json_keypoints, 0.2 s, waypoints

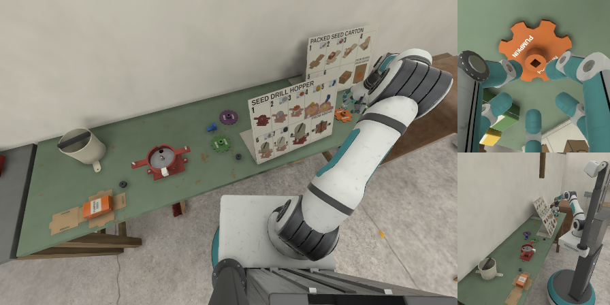R 647 -415 929, 17 -12 -98, 98 6 17, 47, tips 0 -31 147, 30 -9 146, 19 25 147, -19 25 146, -30 -10 147. Base. Camera 8 186 1581, 48 1 -88, 2 -100 0
{"arm": {"points": [626.3, -400.4, 1046.9, 614.1, -416.6, 924.0, 679.7, -412.6, 935.0], "thumb": [0.0, -31.3, 146.7], "index": [29.8, -9.4, 146.2], "middle": [18.5, 25.1, 146.5], "ring": [-18.8, 25.2, 146.5], "little": [-29.9, -9.8, 146.6]}, "base": [0.0, 0.0, 0.000]}

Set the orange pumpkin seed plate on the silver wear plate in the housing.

{"arm": {"points": [642.5, -408.8, 1030.8, 621.0, -416.5, 909.4, 679.8, -413.4, 913.1], "thumb": [0.0, -27.3, 145.7], "index": [25.8, -8.4, 145.2], "middle": [15.5, 21.1, 145.5], "ring": [-15.8, 21.2, 145.5], "little": [-24.9, -7.8, 145.6]}}
